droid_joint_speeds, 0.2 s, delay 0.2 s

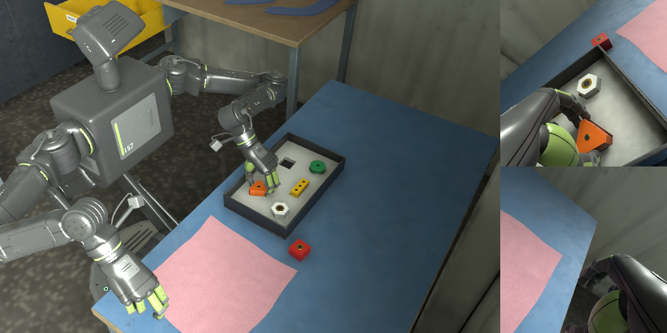R joints 92 72 -68 106 -105 83 -145, 490 -369 141, 0 0 -100, 100 -5 0, 57, tips 15 11 124, 24 82 125, 6 83 125, -10 40 66, -22 39 59. L joints 74 42 -68 128 49 -96 77, 442 115 34, 2 -5 -100, -100 0 -2, 40, tips 16 -20 125, 24 -77 125, 7 -73 125, -10 -42 56, -22 -42 51. Torso joints 301. Base. Camera 945 -642 983, -42 59 -69, 82 58 0

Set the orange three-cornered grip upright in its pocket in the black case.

[0.00, 0.00, 0.00, 0.01, 0.00, 0.00, 0.00, 0.41, 0.000, 0.000, 0.000, 0.000, 0.000, 0.000, 0.000, 0.000, 0.000, 0.000, 0.000, 0.000, 0.000, 0.000, 0.000, 0.01, -0.01, 0.01, 0.01, 0.01, -0.02, 0.01, 0.48, 0.000, 0.023, 0.001, 0.002, -0.024, 0.001, 0.000, -0.026, 0.000, 0.000, 0.000, 0.000, 0.000, 0.000, 0.000, 0.000, 0.000, 0.000, 0.00]
